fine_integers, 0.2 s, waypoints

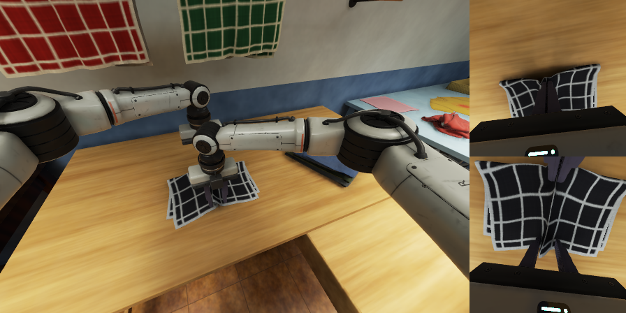R 450 58 817, 0 0 -100, 31 -95 0, 38. L 576 106 869, -1 1 -100, 32 -95 -1, 2. Base. Head 0 42. Camera 154 0 1287, 74 0 -67, 0 -100 0
45015,5834,81749,30989,5005,26,3794,57638,10616,86914,-30938,-5046,136,203,0,0,0,-16,7342

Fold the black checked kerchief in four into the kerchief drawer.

45023,5814,81754,30998,4998,37,3294,57631,10616,86890,-30937,-5048,136,81,0,-3,-4,-16,7342
